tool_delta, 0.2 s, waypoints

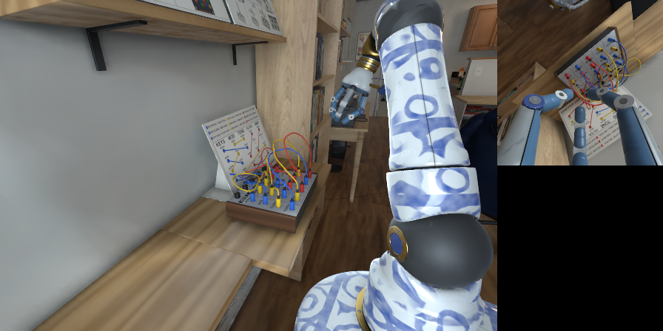R 281 164 757, -41 91 0, -91 -41 2, 26, tips 0 -21 147, 18 11 147, -18 10 146. Base. Camera 459, -2 39 92, 100 4 0

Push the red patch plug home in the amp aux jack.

R502502499501502499501i499500500m501500500 B500500500
